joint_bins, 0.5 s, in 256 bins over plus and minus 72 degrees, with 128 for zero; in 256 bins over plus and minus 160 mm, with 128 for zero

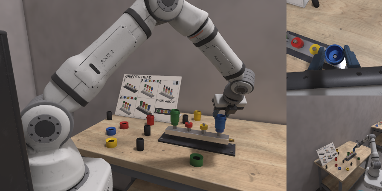R joints 66 41 91 58 48 68, 455 -525 160, 67 6 -74, 9 -100 1, 42. Torso joints 522. Camera -354 -274 432, 97 10 -23, 10 -100 -2

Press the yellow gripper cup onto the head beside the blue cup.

128 128 128 128 128 128 118 128
